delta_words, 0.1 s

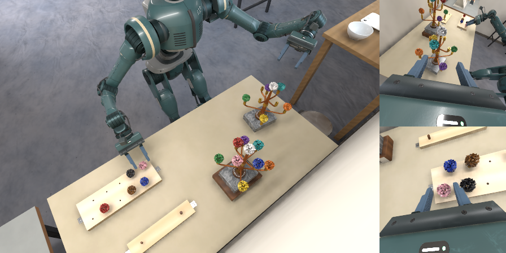R -230 876 372, 42 69 -59, -82 1 -58, 50. L 411 675 747, -56 49 -67, -77 -1 64, 70. Base. Camera 945, -2 85 53, 100 3 0

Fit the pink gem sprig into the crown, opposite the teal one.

R right 2 down 14 near 3 tipaway 0 L right 0
